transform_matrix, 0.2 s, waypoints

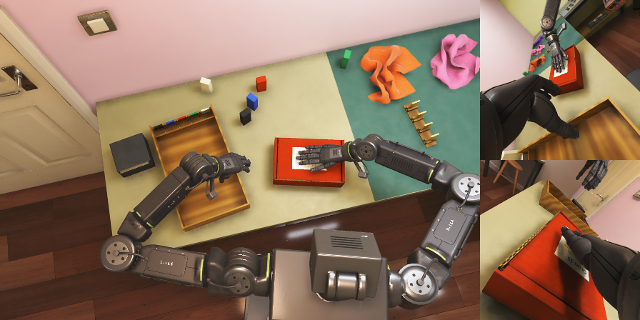R 464 -22 41, 0 16 -99, -2 99 16, 27, tips 47 87 62, 23 122 80, 3 132 82, -15 124 80, -34 103 72. L 370 263 173, 0 0 -100, -50 87 0, 74, tips 13 4 104, 18 -82 106, 4 -83 105, -10 -83 103, -23 -83 89. Base. Camera 9 157 1448, 30 7 -95, 9 -100 -5
right matrix: -1.000 -0.023 -0.004 0.464 -0.023 0.987 0.158 -0.022 0.000 0.158 -0.987 0.041; gripper: 0.027; thumb: 0.047 0.087 0.062; index: 0.023 0.122 0.080; middle: 0.003 0.132 0.082; ring: -0.015 0.124 0.080; little: -0.034 0.103 0.072
left matrix: -0.866 -0.500 0.000 0.370 -0.500 0.866 -0.002 0.263 0.001 -0.001 -1.000 0.173; gripper: 0.074; thumb: 0.013 0.004 0.104; index: 0.018 -0.082 0.106; middle: 0.004 -0.083 0.105; ring: -0.010 -0.083 0.103; little: -0.023 -0.083 0.089
base: 0.000 0.000 0.000

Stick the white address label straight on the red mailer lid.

right matrix: -1.000 -0.024 -0.007 0.465 -0.025 0.990 0.140 -0.019 0.003 0.140 -0.990 0.052; gripper: 0.023; index: 0.022 0.120 0.083; middle: 0.004 0.128 0.086; ring: -0.015 0.120 0.084; little: -0.034 0.104 0.072
left matrix: -0.868 -0.496 -0.004 0.370 -0.496 0.868 -0.009 0.262 0.007 -0.006 -1.000 0.173; gripper: 0.075; ring: -0.010 -0.082 0.102; little: -0.023 -0.084 0.088
